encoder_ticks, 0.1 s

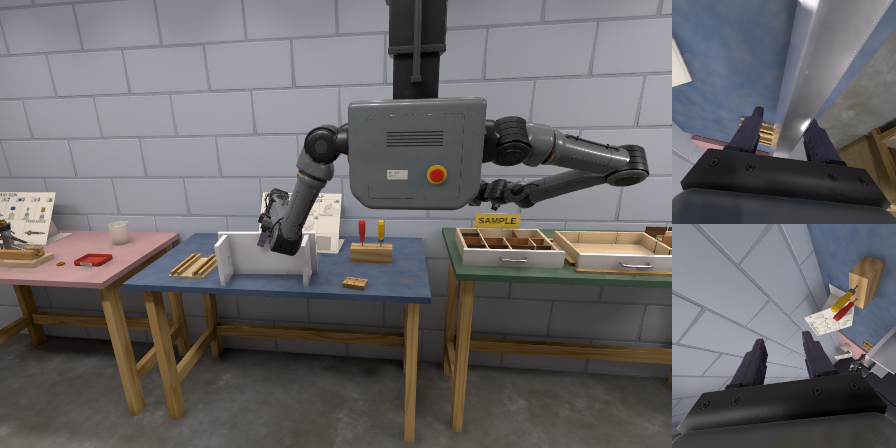R joints 41 77 -82 130 21 -11 3, 480 -178 364, 77 61 -18, -47 35 -81, 50. L joints 0 24 23 93 -4 -91 78, 411 612 163, 3 43 -90, -99 -8 -8, 56. Torso joints 568. Base. Camera -1058 20 748, 93 17 -32, 17 -98 -4
2514,2920,1120,3524,2282,1925,2087,50,2046,2324,2307,3110,1999,1011,2934,56,568,0,0,2048

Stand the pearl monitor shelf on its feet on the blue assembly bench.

2514,2920,1120,3524,2282,1925,2087,50,2046,2325,2306,3102,2000,1021,2933,56,568,0,0,2048
